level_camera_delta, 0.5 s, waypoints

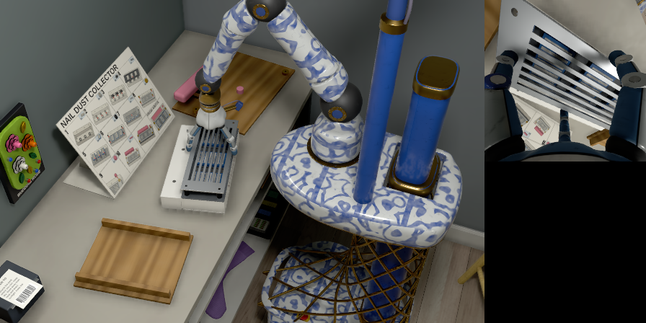R -106 1365 1453, 1 100 8, -13 8 -99, 142, tips 0 -84 146, 70 37 146, -68 37 146. Base. Camera 1462, -1 71 71, 100 1 0

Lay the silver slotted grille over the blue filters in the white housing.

R500510499500500500487t500501501i490498502m511498503 B500500500
